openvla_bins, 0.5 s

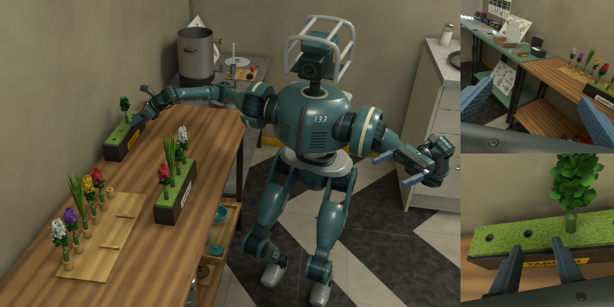R -413 -140 1923, -80 47 38, 8 -55 83, 38. L 478 55 1348, -88 35 -32, -46 -53 71, 110. Base. Camera 1080, 0 -83 -56

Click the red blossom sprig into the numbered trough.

127 179 47 128 95 101 87 128 128 128 128 128 128 255 128 128 128
